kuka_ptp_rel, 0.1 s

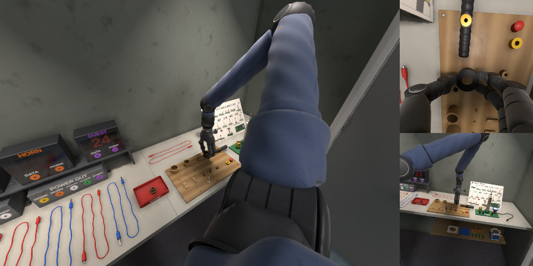R joints -12 122 -31 116 -38 10 -42, 456 -719 60, 1 0 -100, -93 36 -1, 39, tips 0 -31 176, 15 31 178, -15 30 177. Torso joints 656. Base. Head -57 33. Camera 101 -84 701, 45 -70 -55, -84 -54 0

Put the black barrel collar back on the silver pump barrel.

PTP_REL {A1 0.40, A2 0.34, A3 -0.10, A4 0.10, A5 -0.12, A6 0.37, A7 0.05}
GRIP(24.6)
